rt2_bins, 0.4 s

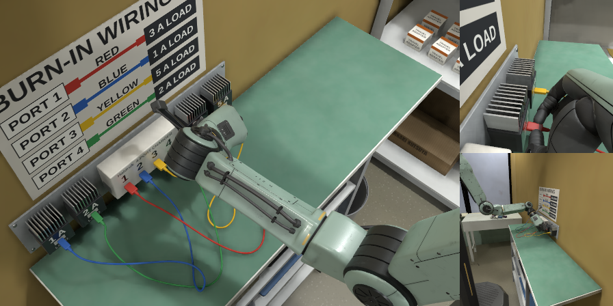R 357 -533 73, 25 -47 -84, -90 -43 -3, 1, tips 21 40 129, 24 68 131, 8 54 75, -14 52 67. Base. Camera 443 101 928, -12 -55 -82, -98 21 0

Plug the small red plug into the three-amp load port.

0 128 128 128 128 128 128 240 128 124 128 128 133 128 128 128 129 128 128 129 128 128 128
